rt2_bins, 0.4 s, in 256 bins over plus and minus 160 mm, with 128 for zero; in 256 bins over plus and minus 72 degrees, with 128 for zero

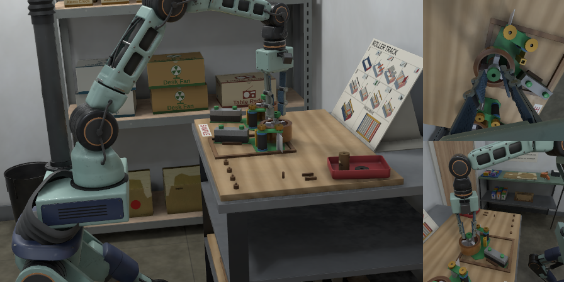R 547 217 120, 1 1 -100, -88 -48 -1, 31. Base. Camera 160 -1558 614, 10 95 -31, 99 -12 -5

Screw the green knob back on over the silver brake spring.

0 128 128 128 128 128 128 223 128 128 128
